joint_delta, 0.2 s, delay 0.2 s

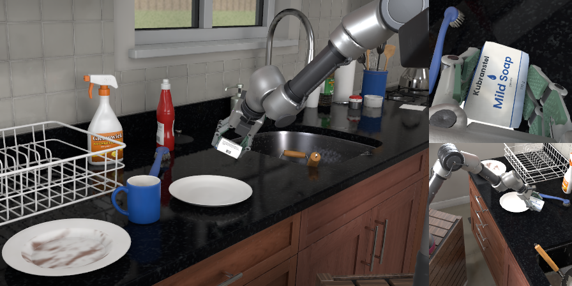R joints -44 28 108 -72 13 -55, 830 373 105, 59 28 -76, -10 -91 -41, 66. Camera -555 592 498, 95 -12 -27, -12 -99 3

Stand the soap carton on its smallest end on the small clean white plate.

R466474470851505351497
